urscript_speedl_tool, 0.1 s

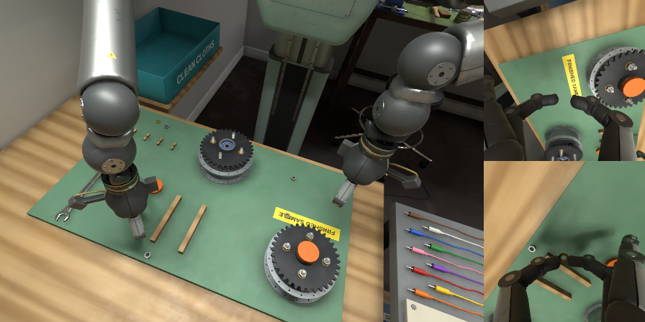R -173 568 291, 0 100 0, -42 0 91, 9, tips 0 -15 129, 23 92 138, 0 12 130, -23 88 140. L 272 481 334, 0 100 0, -62 0 -79, 16, tips 0 18 129, 23 -102 129, 0 -16 131, -23 -102 130. Base. Camera 626, 8 76 65, 99 -10 0

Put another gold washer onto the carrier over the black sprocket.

speedl(in_tool([-0.224, 0.069, -0.056, -0.04, -0.03, -0.92]), a=5) # right
rq_move(255) # right
set_thumb([0.000, 0.000, 0.000]) # right
set_index([0.000, 0.000, 0.000]) # right
set_middle([0.000, 0.000, 0.000]) # right
set_ring([0.000, 0.000, 0.000]) # right
speedl(in_tool([0.000, 0.000, 0.000, 0.00, 0.00, 0.00]), a=5) # left
rq_move(221) # left
set_thumb([0.000, 0.000, 0.000]) # left
set_index([0.000, 0.000, 0.000]) # left
set_middle([0.000, 0.000, 0.000]) # left
set_ring([0.000, 0.000, 0.000]) # left
set_base([0.000, 0.000, 0.00])
